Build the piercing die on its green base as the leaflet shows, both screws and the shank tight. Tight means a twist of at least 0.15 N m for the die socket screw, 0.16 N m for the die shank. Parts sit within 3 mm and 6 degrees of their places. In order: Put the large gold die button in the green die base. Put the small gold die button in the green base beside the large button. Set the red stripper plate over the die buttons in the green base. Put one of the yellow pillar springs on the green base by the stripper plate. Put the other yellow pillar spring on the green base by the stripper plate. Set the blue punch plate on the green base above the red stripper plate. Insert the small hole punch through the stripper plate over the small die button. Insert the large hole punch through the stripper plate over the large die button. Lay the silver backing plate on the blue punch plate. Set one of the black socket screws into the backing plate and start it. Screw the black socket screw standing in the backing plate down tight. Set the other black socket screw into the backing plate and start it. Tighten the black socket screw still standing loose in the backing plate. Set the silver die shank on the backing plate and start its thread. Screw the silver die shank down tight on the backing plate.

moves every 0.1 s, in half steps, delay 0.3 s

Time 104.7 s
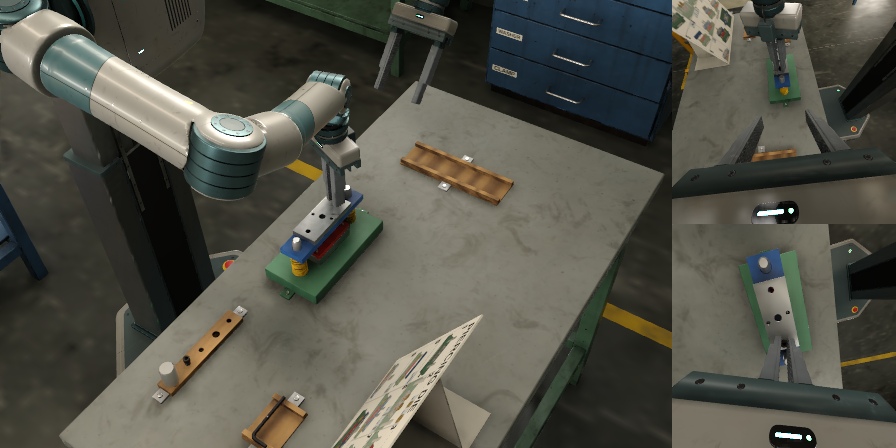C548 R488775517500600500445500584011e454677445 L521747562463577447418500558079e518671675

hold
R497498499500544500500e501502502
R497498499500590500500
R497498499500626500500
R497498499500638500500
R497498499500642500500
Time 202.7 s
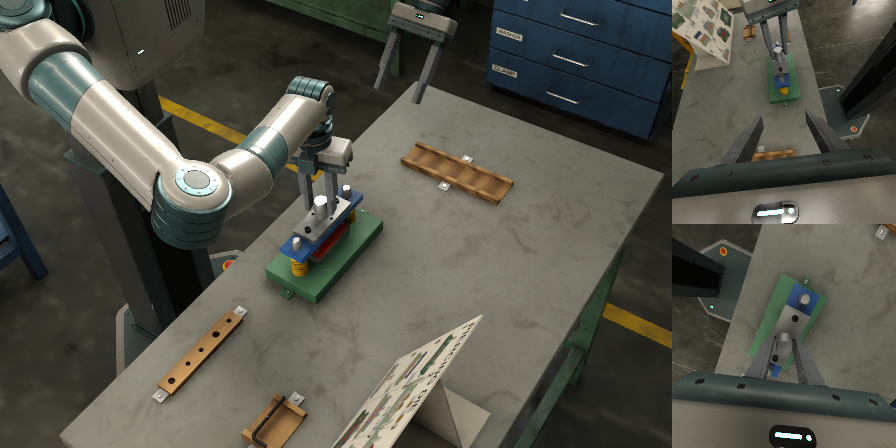C548 R481771508500600500599500487036e443686434 L520747562463577447418500558079e518671675

R497498499500356500500
R497498499500358500500e513462506
R497498499500358500500
R497498499500358500500
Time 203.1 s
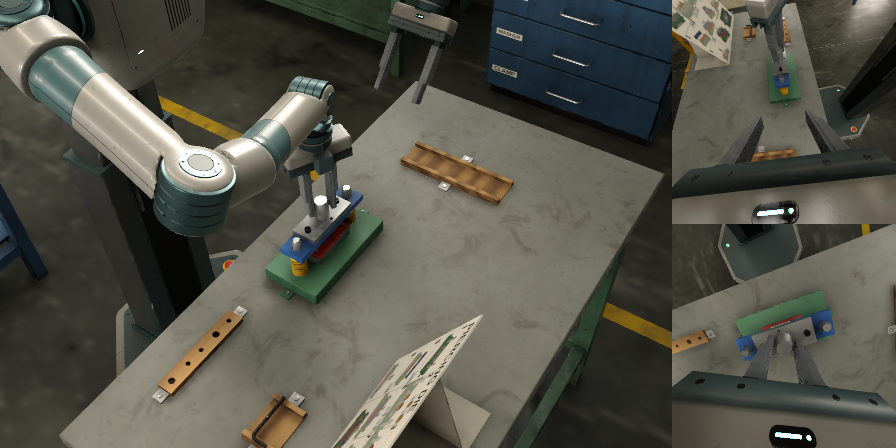C548 R481771508500600500578500563036e445681434 L520747562463577447418500558079e518671675

R497498499500356500500
R497498499500356500500
R496498498500364500500
R497498499500402500500
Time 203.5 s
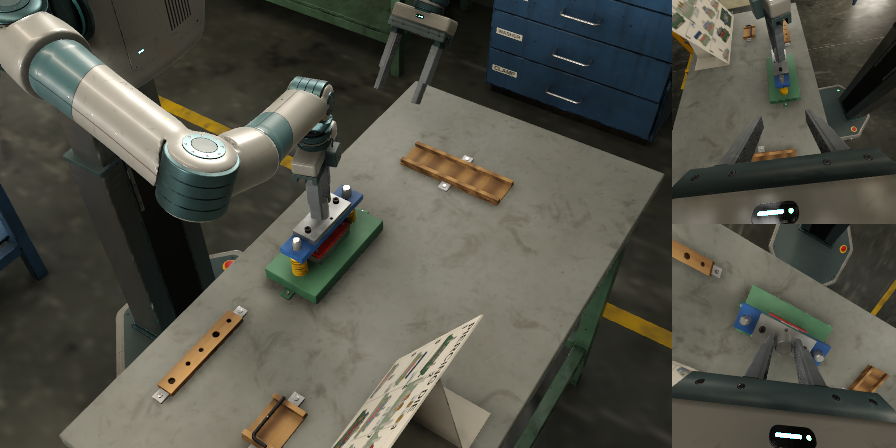C548 R481771508500600500509500600036e447675435 L520747562463577447418500558079e518671675

R497498499500446500500
hold
R497498499500494500481
hold
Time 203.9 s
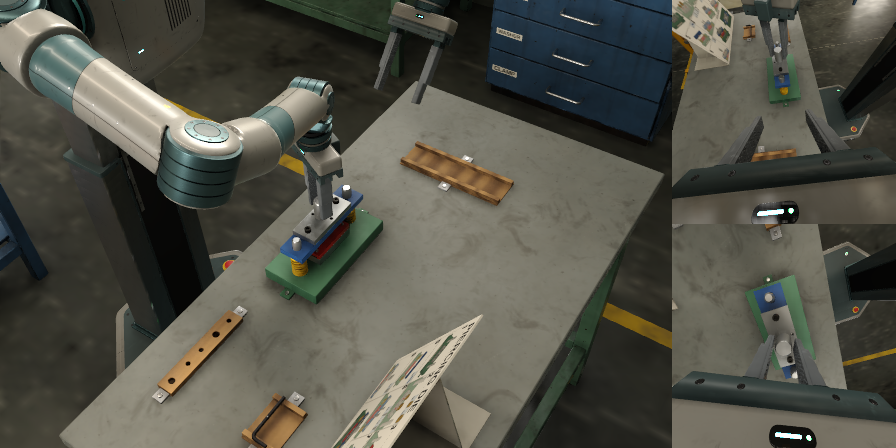C548 R481771507500600500443500582036e448671436 L520747562463577447418500558079e518671675

hold
hold
hold
hold
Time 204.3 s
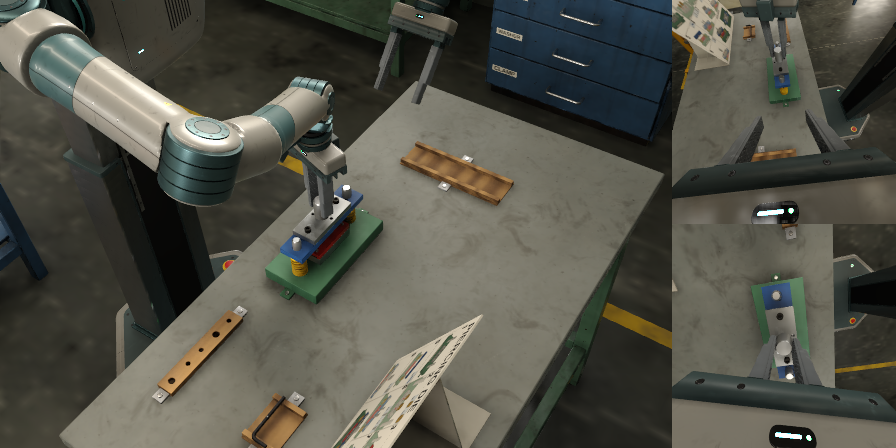C548 R481771507500600500439500579029e448671436 L520747562463577447418500558079e518671675

R496498500500546500500e500504500
R496498500500590500500
R496498500500626500500
R497498499500638500500
R497498499500642500500
R497498499500642500500
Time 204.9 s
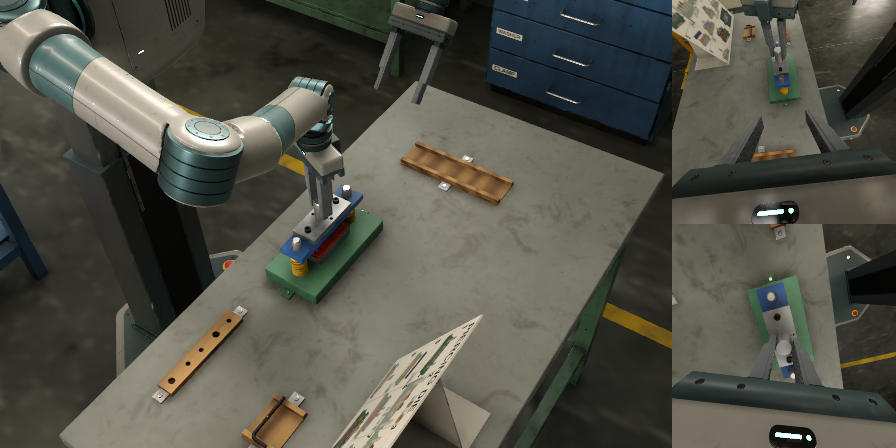C548 R481771507500600500464500593029e447672436 L521747562463577447418500558079e517671675

R497498499500642500500
R497498499500644500500e490532495
R496498498500644500500
R496498498500644500500
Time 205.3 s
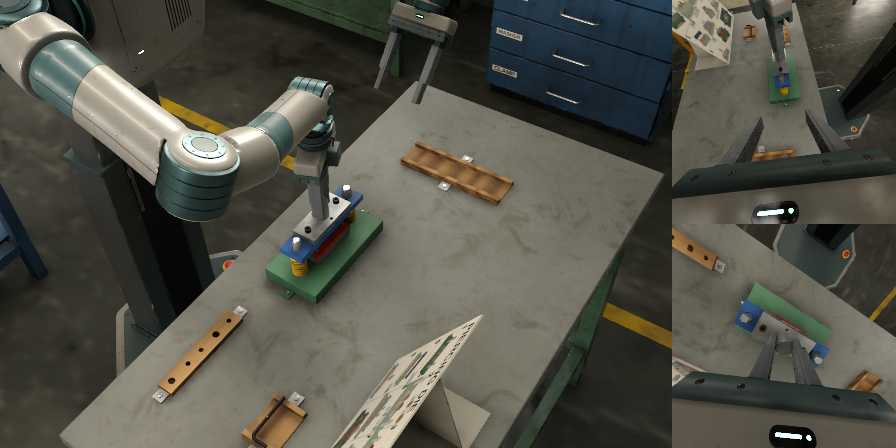C548 R481771508500600500541500591029e445679435 L520747562463577447418500558079e517671675

R496498498500644500500
R496498498500644500500
R496498498500642500500
R494498499500642500500e488536500
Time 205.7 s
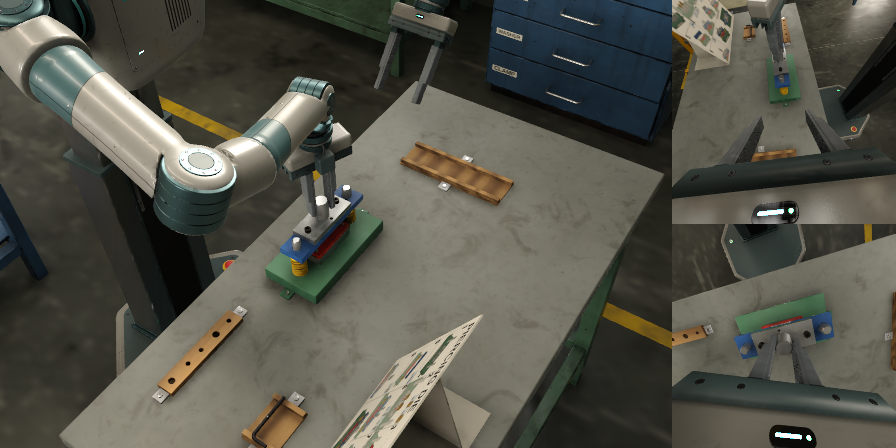C548 R481771508500600500594500534029e443684434 L521747562463577447418500558079e517671675

R494498499500642500500
R494498499500644500500
R494498499500644500500
R494498499500644500500
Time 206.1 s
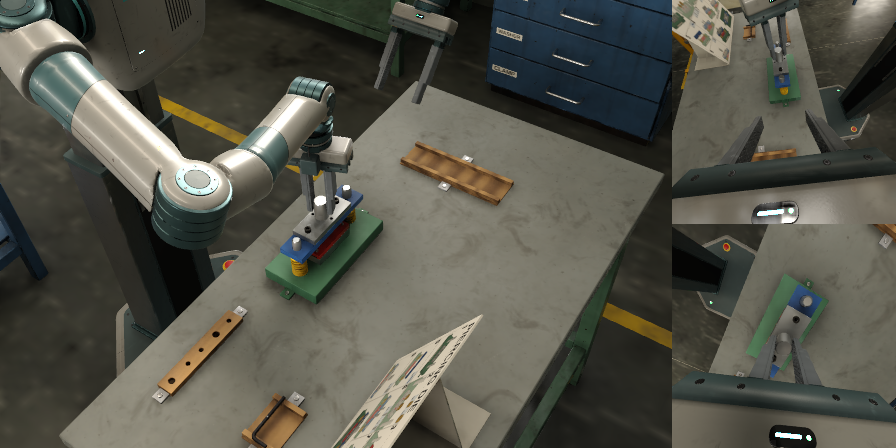C548 R481771508500600500590500456029e441691434 L521747562463577447418500558079e517671675

R494498499500644500500
R494498499500642500500
R494498499500642500500e485542507
R494498499500642500500
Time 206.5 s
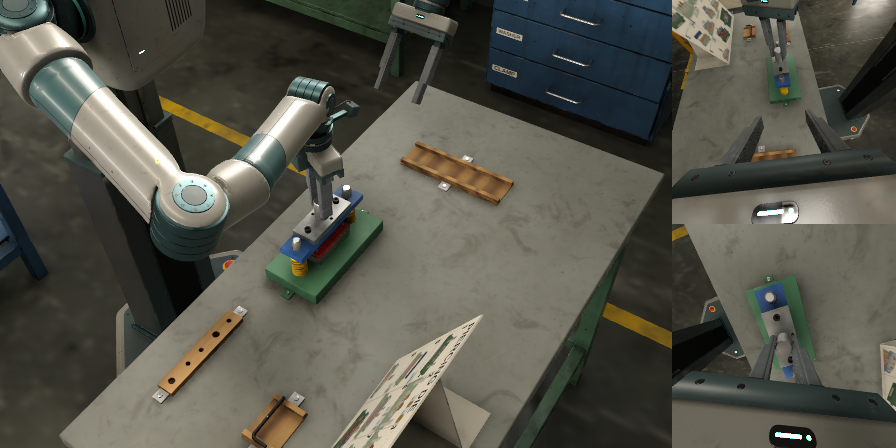C548 R482771508500600500530500405029e438698434 L521747562463577447418500558079e518671675

R494498499500644500500
R496498500500644500500
R496498500500644500500
R496498500500636500500
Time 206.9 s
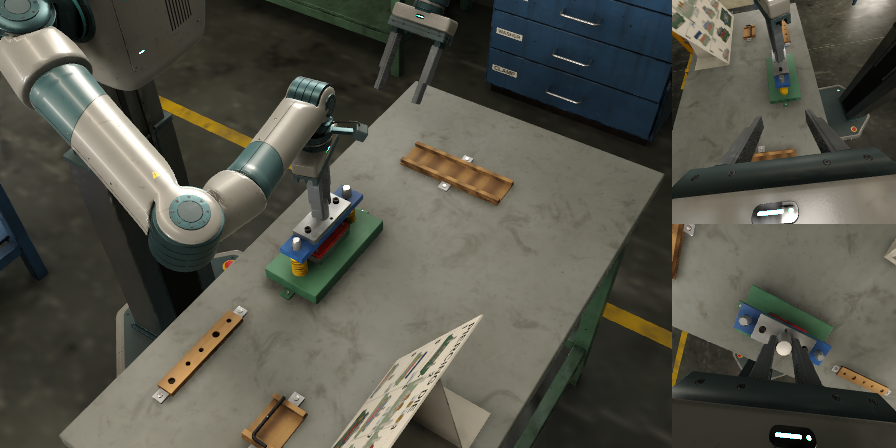C548 R482771507500600500452500412029e436705435 L521747562463577447418500558079e517671675

R496498500500598500500
R496498500500554500510
R496498500500520500507
hold
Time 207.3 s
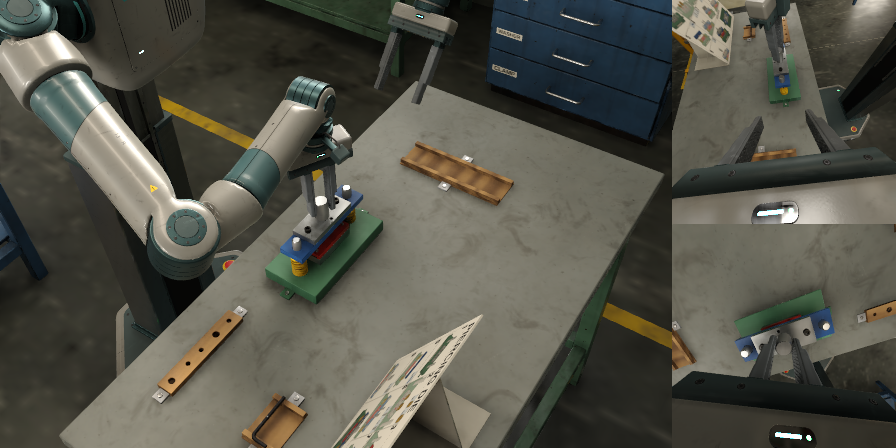C548 R481771507500600500404500472029e433714438 L520747562463577447418500558079e517671675

hold
R497498499500494500500
R497498499500456500500e509478492
R497498499500414500500
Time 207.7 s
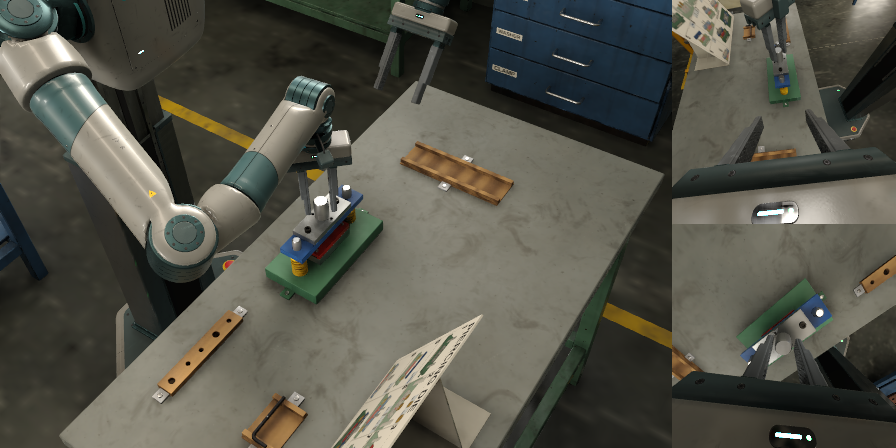C548 R481771508500600500401500487039e433715439 L520747562463577447418500558079e518671675

R497498499500380500500
R497498499500366500500
R497498499500362500500
R497498499502362499500
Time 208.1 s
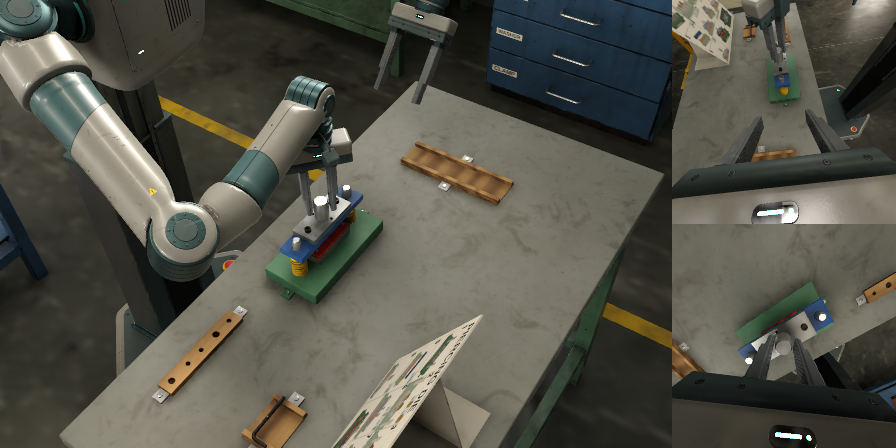C548 R481771508500600500408500460036e434710437 L520747562463577447418500558079e518671675

R497498499502362499500e516448487
R496498498500362500500
R497498499500360500500
R496498500500360500500
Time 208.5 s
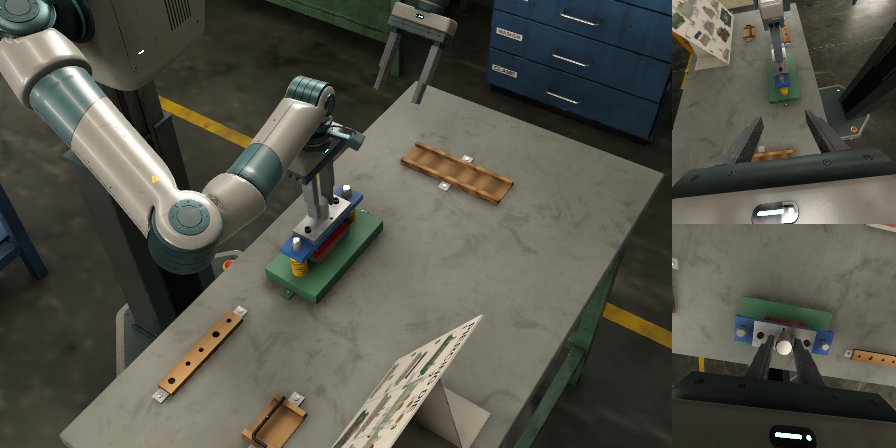C548 R481771508500600500462500408036e437703435 L520747562463577447418500558079e518671675

R497498499501360502500
R497498499501362502500
R497498499500362500500
R497498499500360500500
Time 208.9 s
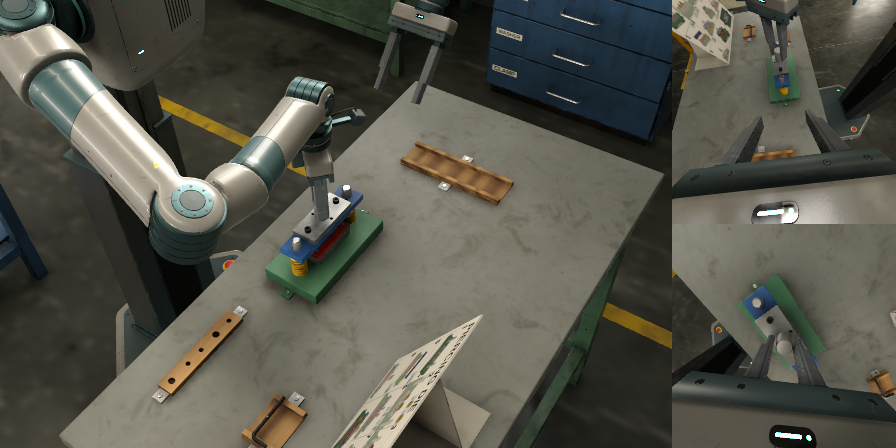C548 R481771508500600500538500408036e440695434 L520747562463577447418500558079e518671675

R497498499500360500500e514458500
R497498499500360500500
R497498499501362502500
R497498499500360500500
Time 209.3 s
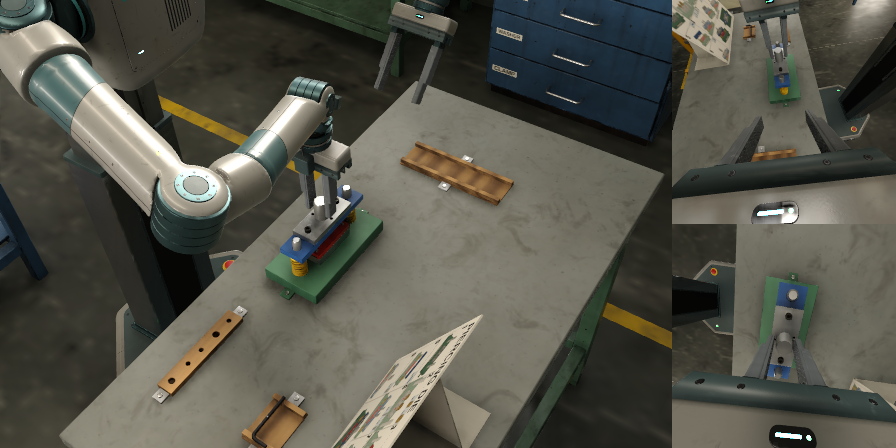C548 R481772508500600500592500462036e442689434 L520747562463577447418500558079e518671675

R497498499500360500500
R497498499500360500500e515458505
R497498499500362500500
R497498499500362500500
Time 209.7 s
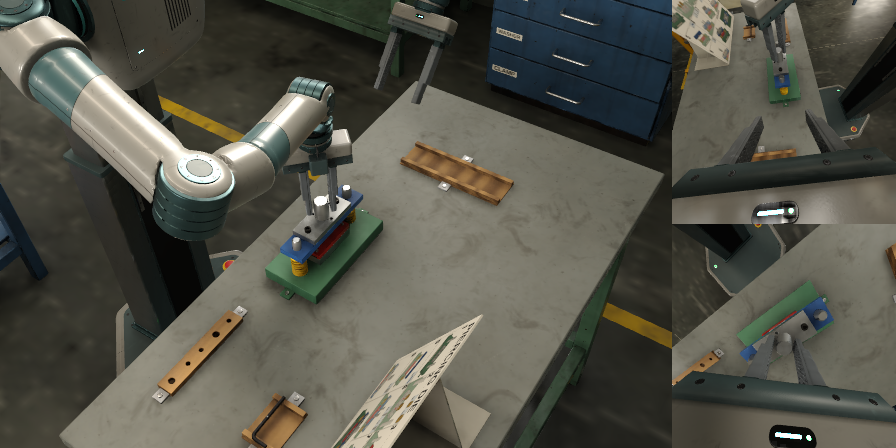C548 R481772507500600500592500538036e444683434 L520747562463577447418500558079e518671675

R497498499500360500500
R497496499500368500500
R496498500500404500500
R496498498500446500500
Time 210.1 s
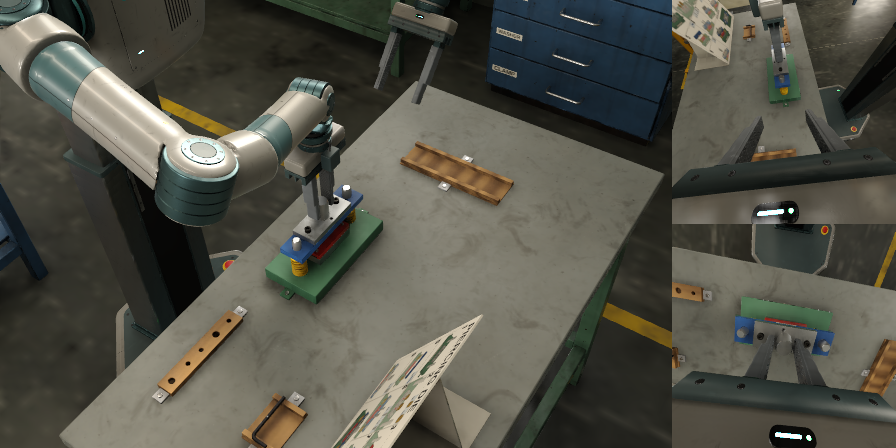C548 R481772508500600500539500592036e446676435 L520747562463577447418500558079e518671675

hold
R497498499500494500482
hold
R497498499
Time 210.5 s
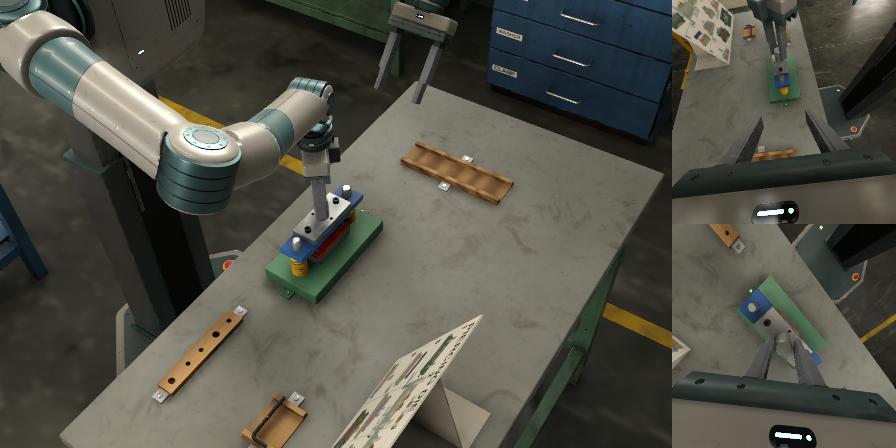C548 R481771507500600500488500599036e447674436 L520747562463577447418500558079e518671675

hold
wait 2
R497498499500546500500
R497498499500592500500
R497498499500630500500e492526495
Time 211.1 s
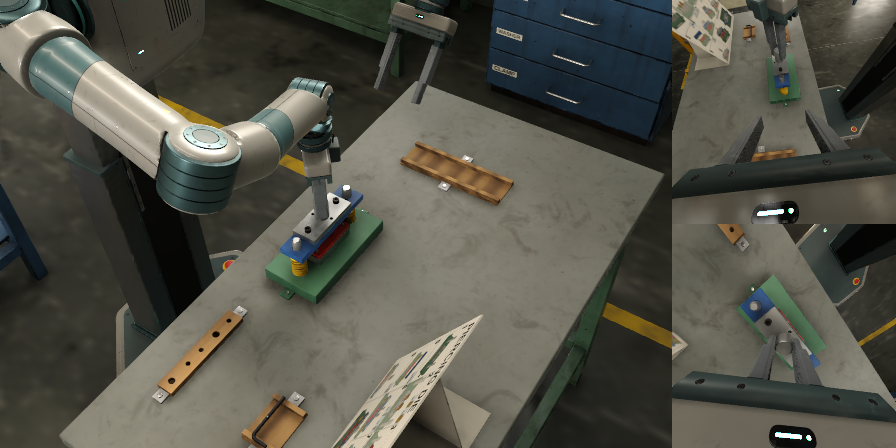C548 R481771507500600500487500599029e447674436 L520747562463577447418500558079e518671675

R497498499500642500500
R497498499500644500500
R497498499500646500500
R496498498500646500500
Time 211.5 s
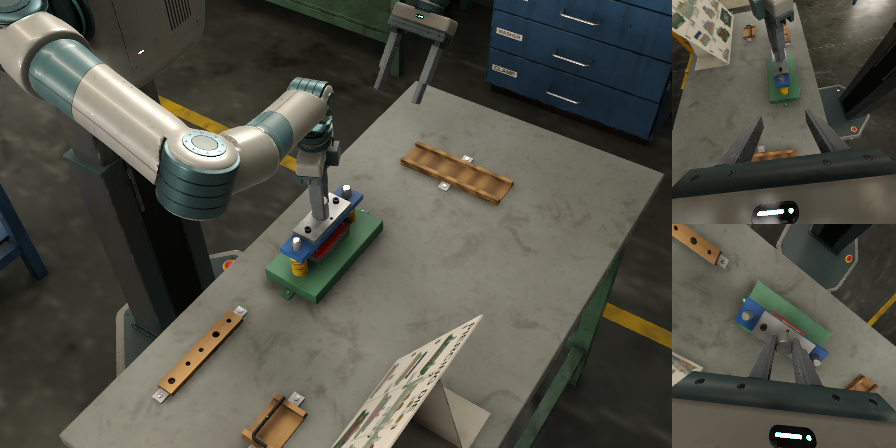C548 R481771508500600500535500594029e446677435 L520747562463577447418500558079e518671675

R496498498500646500500
R496498498500646500500
R496498498500646500500e486538497
R496498498500646500500
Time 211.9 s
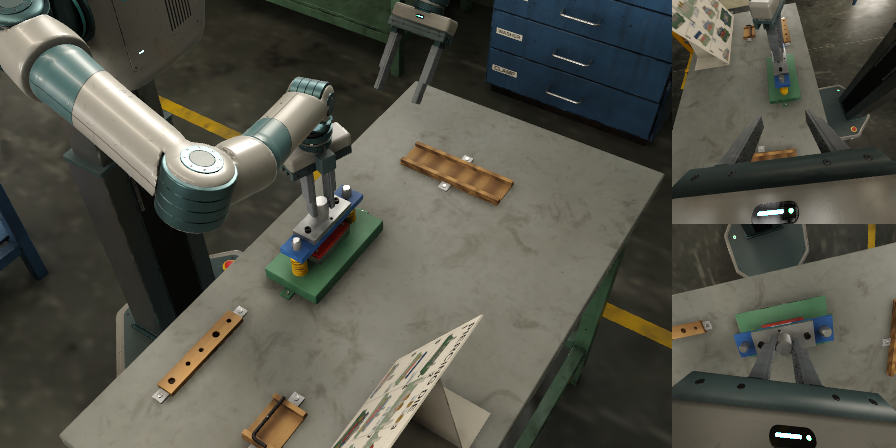C548 R481772508500600500592500539029e444684434 L521747562463577447418500558079e518671675

R496498498500646500500
R496498498500648500500
R494498499500648500500
R494498499500646500500e485542503
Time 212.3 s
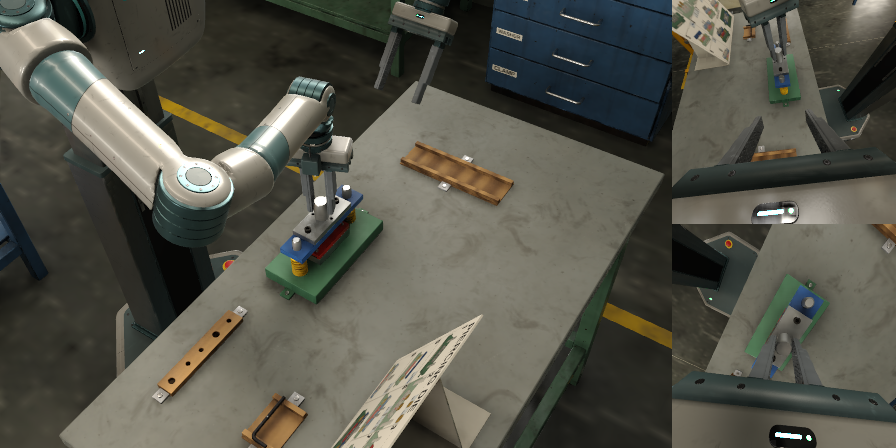C548 R482772508500600500591500459029e441690434 L521747562463577447418500558079e518671675

R494498499500646500500
R494498499500646500500
R494498499500646500500
R494498499500646500500
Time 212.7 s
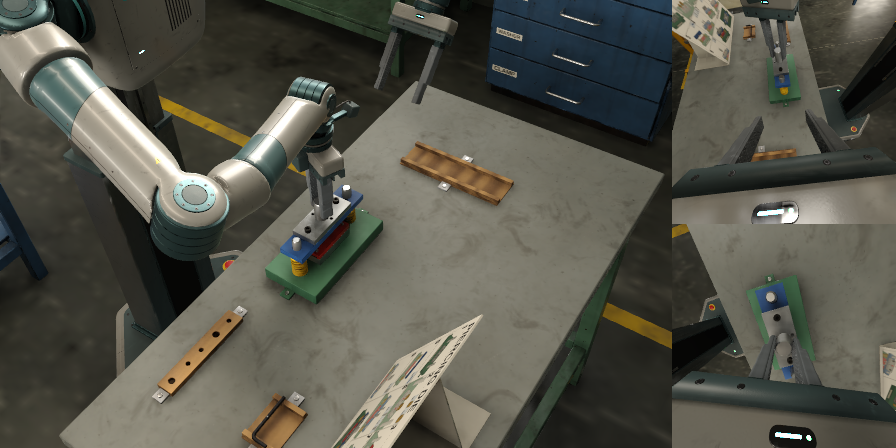C548 R482772508500600500532500405029e439698434 L521747562463577447418500558079e518671675

R494498499500646500500
R494498499500646500500e484546513
R496498500500646500500
R496498500500648500500
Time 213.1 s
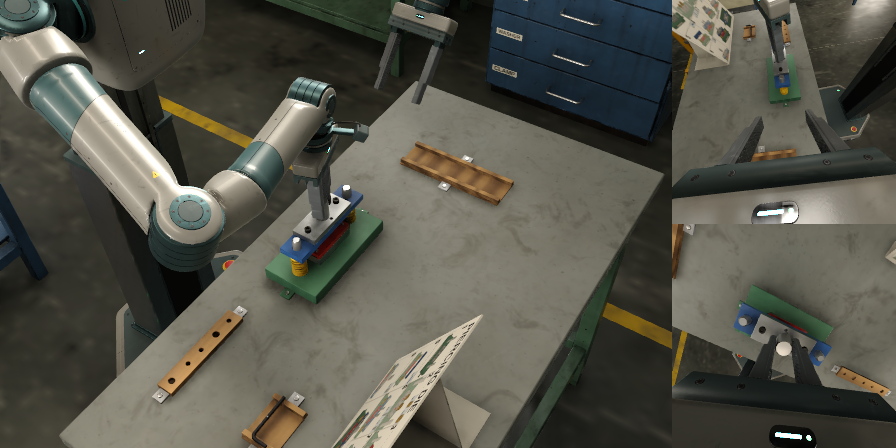C548 R482772507500600500452500412029e436706436 L521747562463577447418500558079e517671675

R496498500500640500500
R496498500500604500500
hold
hold
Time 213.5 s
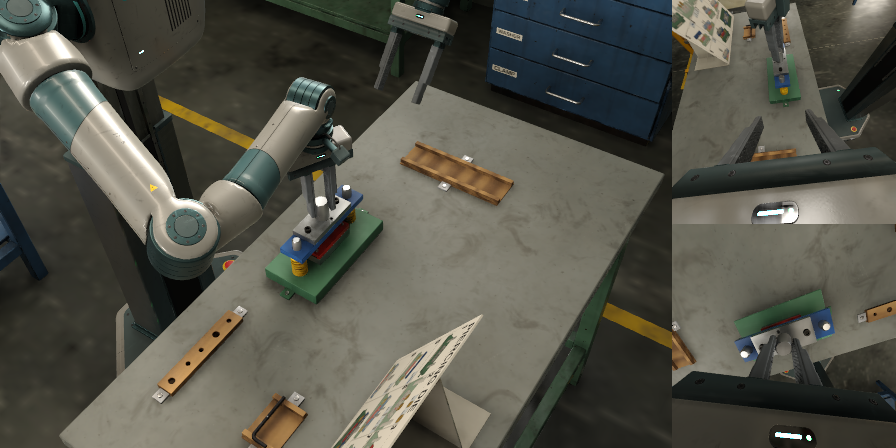C548 R481772507500600500403500474029e433714438 L520747562463577447418500558079e517671675

hold
R494500499500504500500
hold
hold
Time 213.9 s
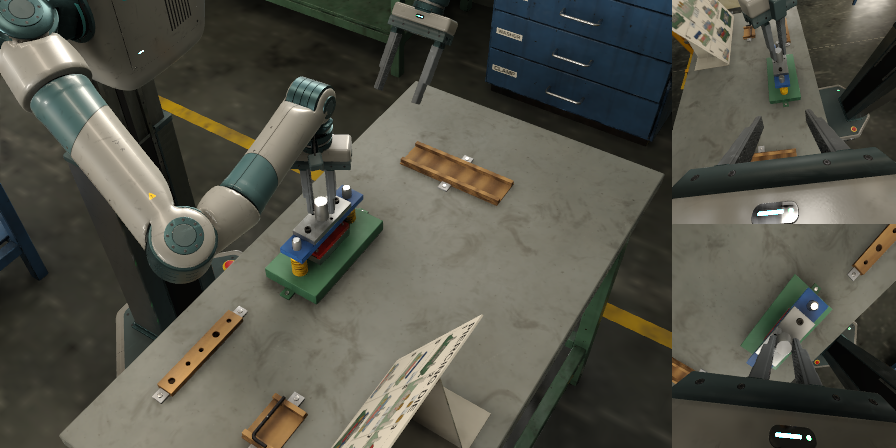C548 R481772508500600500400500508029e432717439 L520747562463577447418500558079e518671675

R494500499500502500510
R494500499500500500507
hold
hold
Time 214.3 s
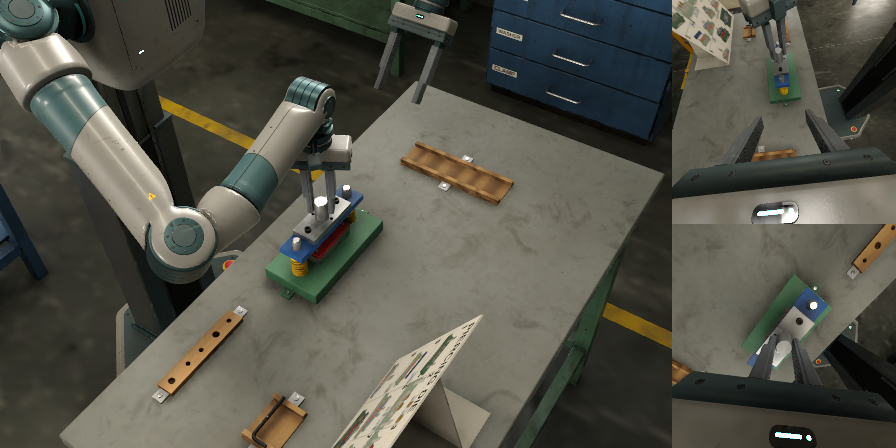C548 R481772507500600500400500510029e432717439 L521747562463577447418500558079e518671675

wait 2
R497498499
hold
R498498501500480500500
R498498501500442500500
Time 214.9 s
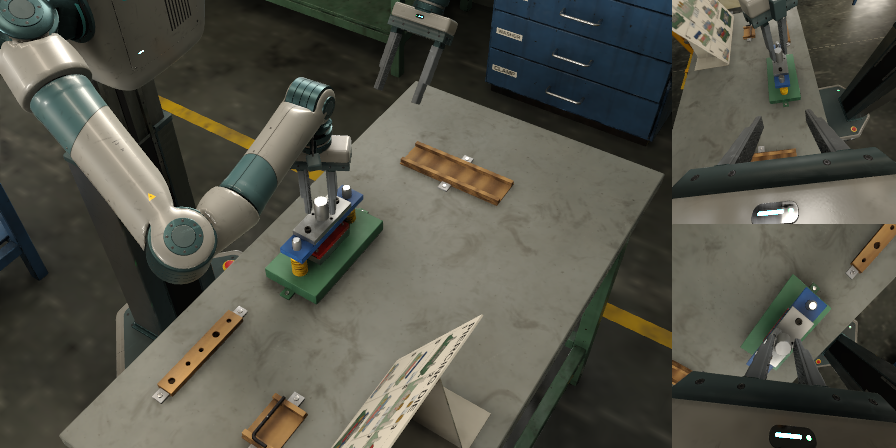C548 R481772507500600500400500510036e432717439 L520747562463577447418500558079e518671675

R497498499500408500500
R497498499500386500500
R497498499500378500500e518450484
R497498499500376500500
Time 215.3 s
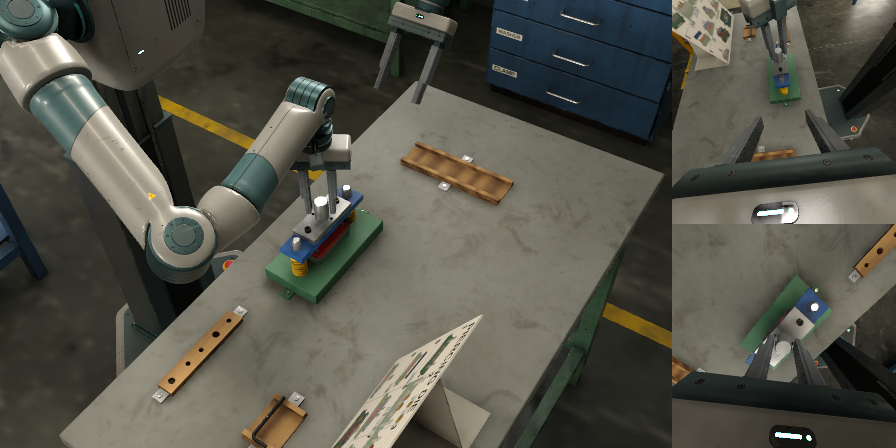C548 R481772508500600500400500493036e433714438 L520747562463577447418500558079e518671675

R497498499500398500500
R497498499502434499500
hold
hold
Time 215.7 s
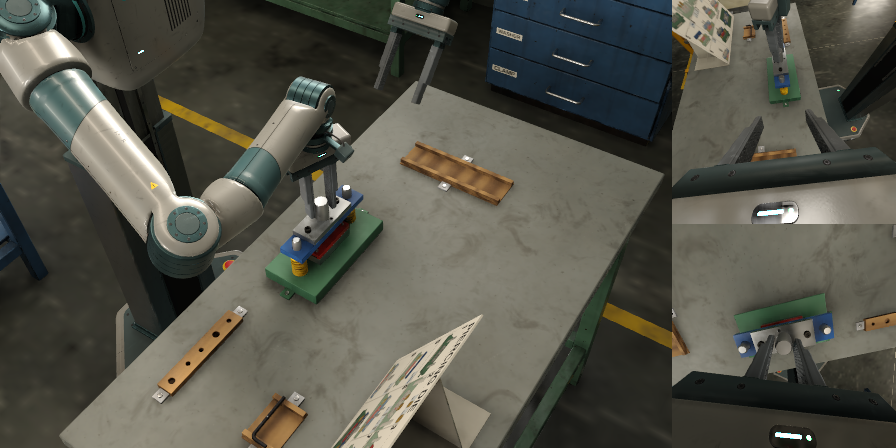C548 R481772508500600500427499432036e436707436 L520747562463577447418500558079e518671675

R497498499500498500482
R497498499
hold
hold
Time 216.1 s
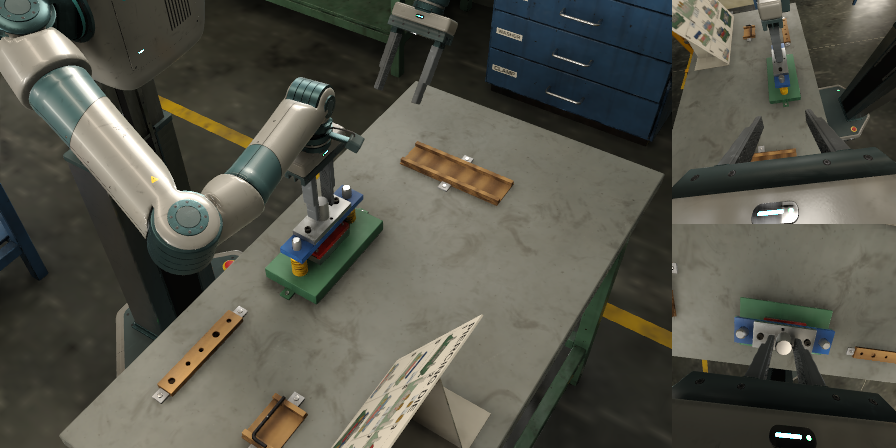C548 R481772507500600500442500418035e436706436 L520747562463577447418500558079e518671675

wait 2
R497498499500544500500
R497498499500588500500
R497498499500626500500
R496498498500632500500e485544514
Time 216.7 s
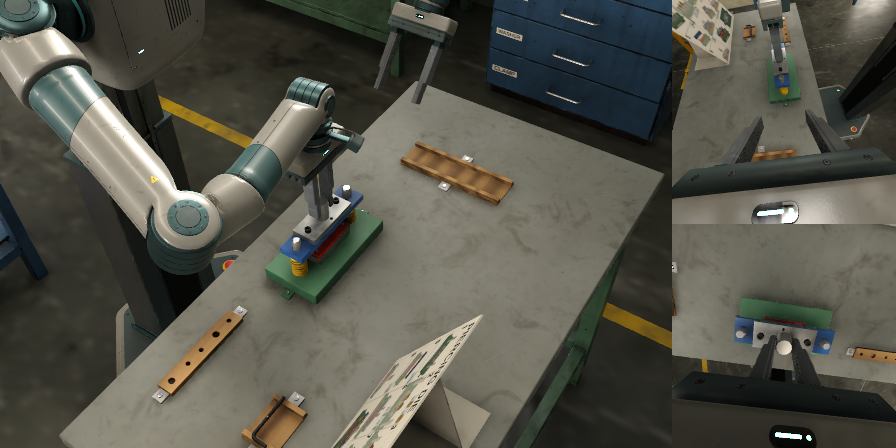C548 R481772508500600500440500420029e436706436 L520747562463577447418500558079e518671675

R496498498499598498500
R498498497499558498500
hold
hold
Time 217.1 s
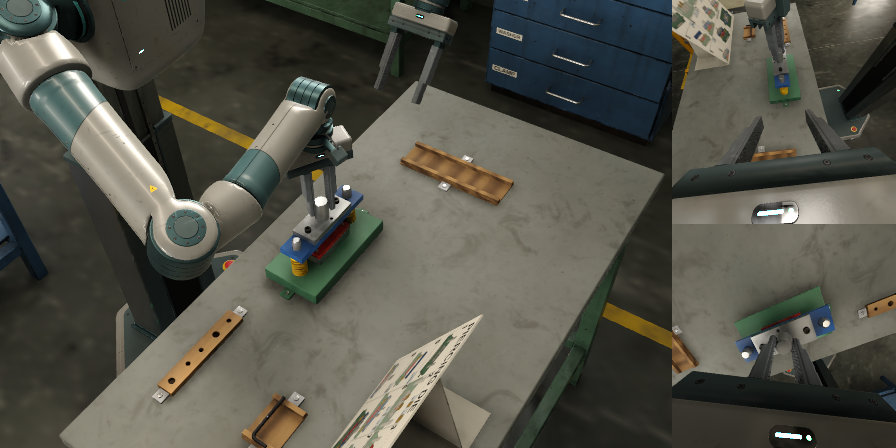C548 R481772508500600500404500474030e433713438 L520747562463577447418500558079e518671675

hold
hold
R496500498500502500510
R496500498500502500507
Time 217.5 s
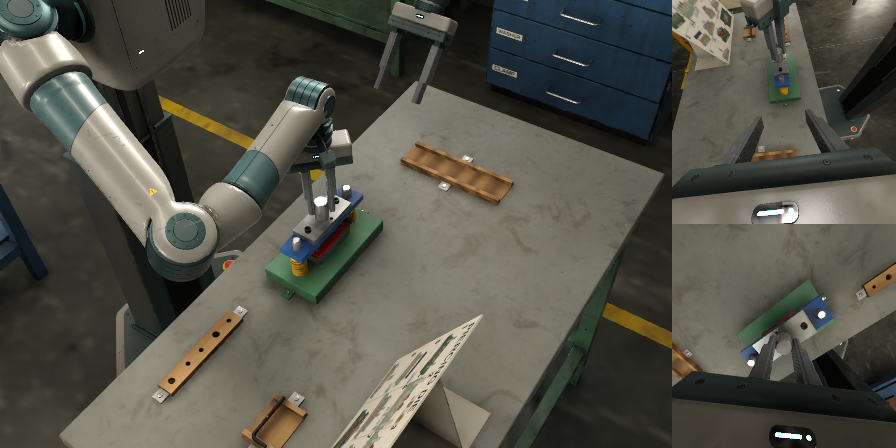C548 R481772508500600500402500482029e433713438 L520747562463577447418500558079e518671675

hold
hold
hold
hold
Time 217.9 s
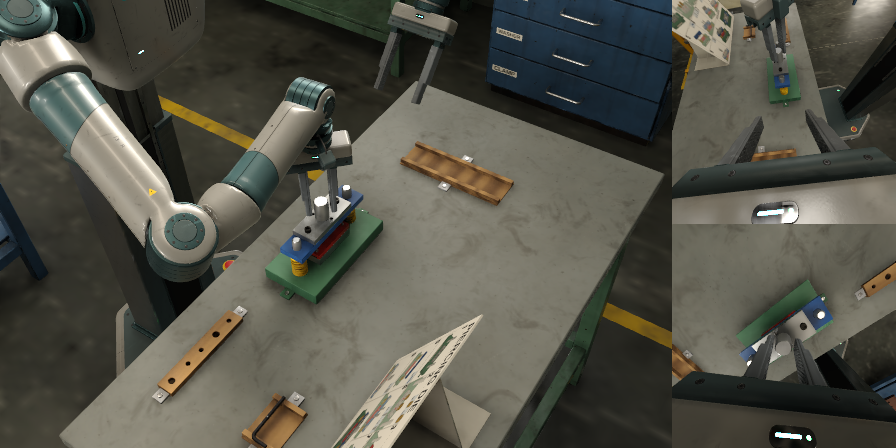C548 R481772507500600500401500483036e433713438 L520747562463577447418500558079e518671675

hold
R496478500
R494460499500500500507
R491440489
R481432479500500500524e502450470
R466426451e481440448
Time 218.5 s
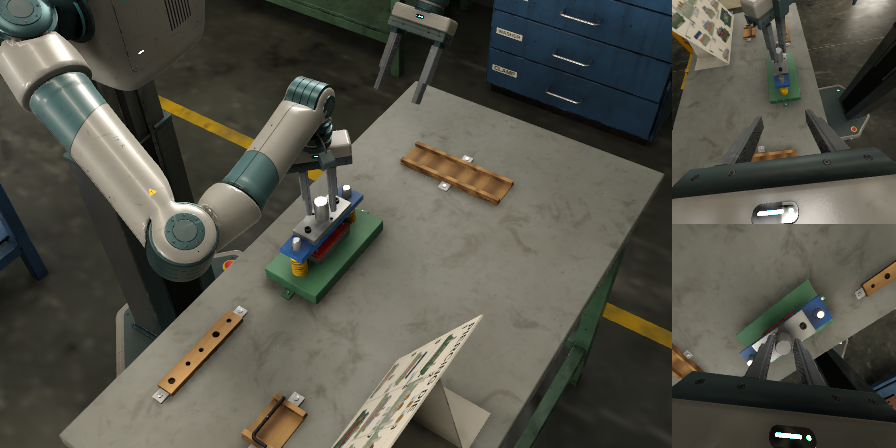C548 R481769507500600500401500483043e433712438 L520747562463577447418500558079e518671675

R447428429500500500513e459426426
R436434413e437430417
R433442408
R438456416
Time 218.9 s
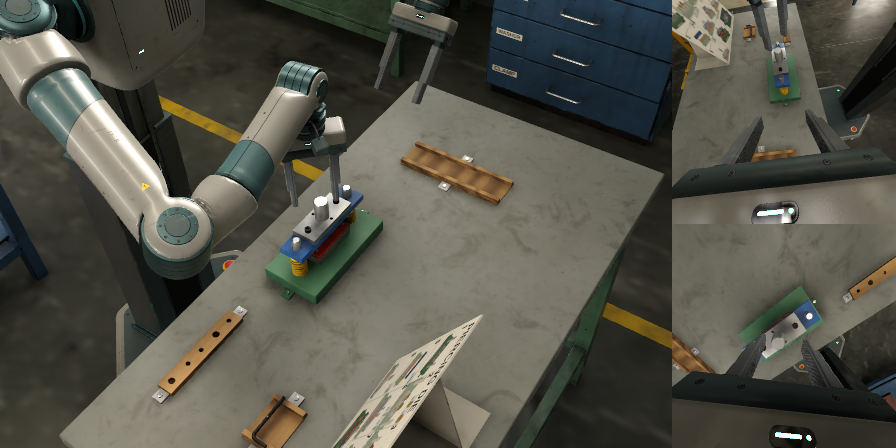C548 R477758501500600500401500483080e431704431 L521747562463576447418500558079e518671675

R447468429
R461480447
R472490464
R483496480
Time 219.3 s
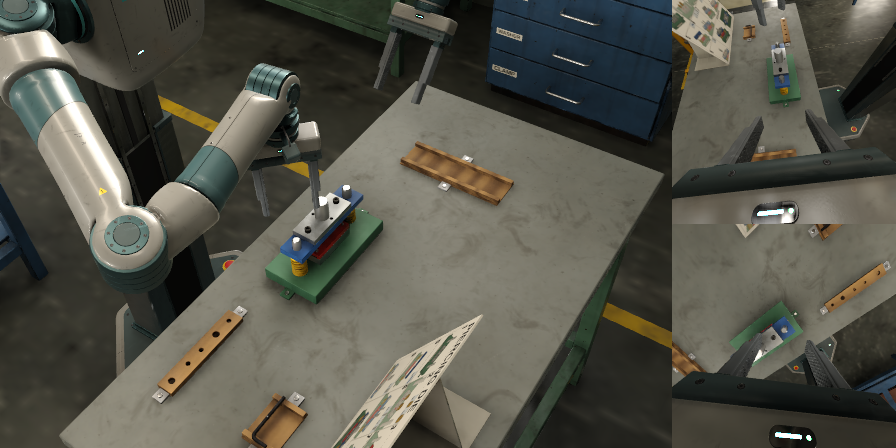C548 R467750487501600500401501483080e419696419 L520747562463577447418500558079e517671675

hold
hold
hold
R497498499
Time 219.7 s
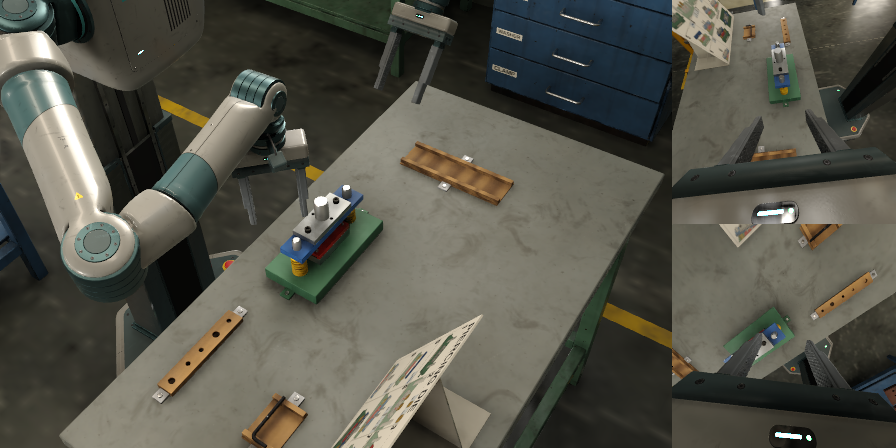C548 R464749483500600500401500483080e414694416 L520747562463577447418500558079e517671675

hold
hold
hold
hold
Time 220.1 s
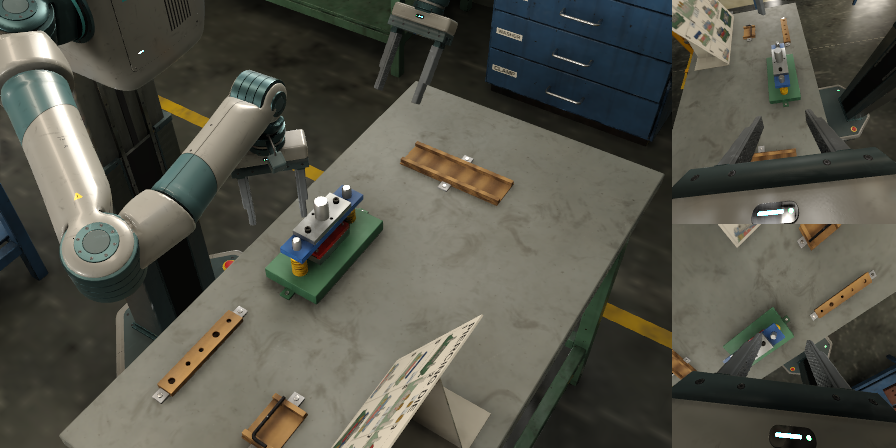C548 R464749483500600500401500483080e414694415 L520747562463577447418500558079e517671675

hold
hold
hold
hold
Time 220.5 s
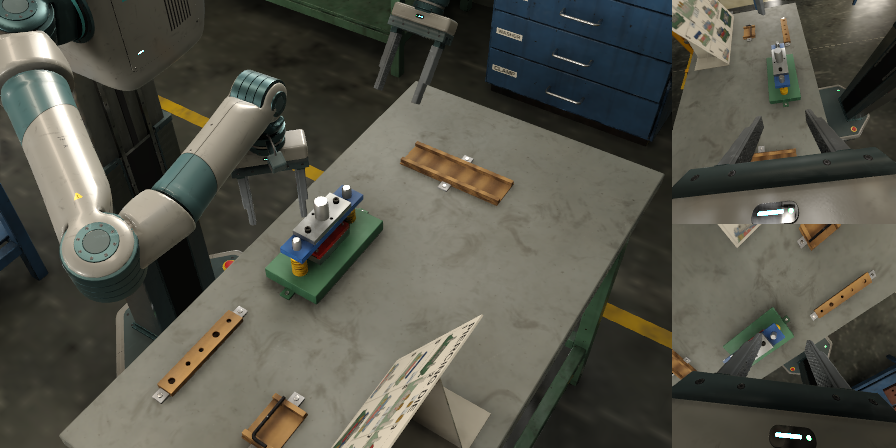C548 R464749483500600500401500483080e414694415 L520747562463577447418500558079e517671675

done
